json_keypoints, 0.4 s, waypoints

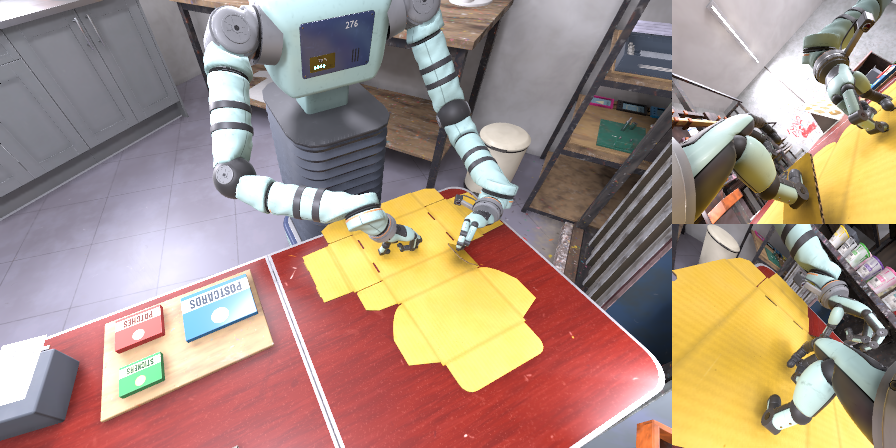R 504 -26 0, 0 0 -100, 25 97 0, 28, tips 13 11 90, 13 68 91, 5 37 63. L 593 65 57, 39 -70 -60, -29 53 -80, 28, tips 15 -11 90, 13 -68 91, 5 -37 63. Base. Camera 875 -333 636, -62 24 -75, 41 91 -5
{"right": {"points": [503.4, -26.3, 120.5, 497.9, -49.5, 0.4, 509.9, -2.8, 0.5], "thumb": [12.8, 11.5, 90.2], "index": [13.0, 67.8, 90.9], "middle": [5.1, 36.7, 62.7]}, "left": {"points": [546.7, 148.3, 129.9, 586.0, 77.4, 38.1, 600.1, 51.8, 76.7], "thumb": [15.1, -11.4, 90.4], "index": [13.0, -68.1, 91.3], "middle": [5.1, -36.6, 62.7]}, "base": [0.0, 0.0, 0.000]}

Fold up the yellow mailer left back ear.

{"right": {"points": [503.5, -26.4, 108.7, 497.0, -52.0, -11.3, 510.0, -1.3, -11.3], "thumb": [13.6, 9.7, 91.1], "index": [12.1, 72.9, 93.1], "middle": [5.1, 36.7, 62.8]}, "left": {"points": [547.0, 135.9, 129.2, 585.6, 71.5, 32.3, 602.3, 43.5, 70.6], "thumb": [13.3, -9.4, 90.7], "index": [12.6, -67.9, 91.5], "middle": [5.1, -36.6, 62.8]}, "base": [-0.1, 0.1, 0.000]}
